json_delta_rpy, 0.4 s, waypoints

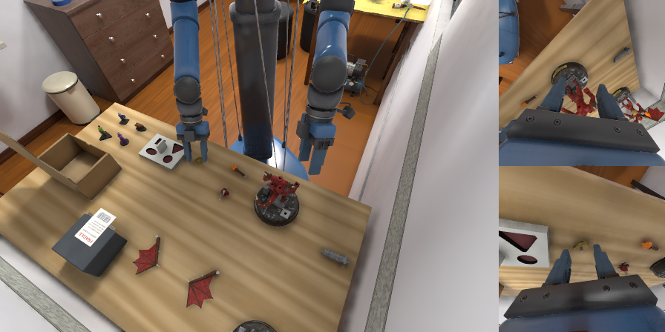R 307 -217 28, 42 -3 -91, 8 100 0, 43. L 435 121 153, 41 -11 -91, 90 21 38, 58. Base. Camera 801 -22 687, -56 -2 -83, 2 100 -4

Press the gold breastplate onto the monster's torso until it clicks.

{"right": {"position": {"x": 4.0, "y": -0.1, "z": -8.0}, "rotation": {"roll": 0.1, "pitch": 0.1, "yaw": -1.0}}, "left": {"position": {"x": 0.1, "y": -0.5, "z": 1.0}, "rotation": {"roll": -0.2, "pitch": 0.1, "yaw": -0.5}, "grip": 0.61}, "base": {"forward": 0.0, "left": -0.1, "turn_left": 0.0}}
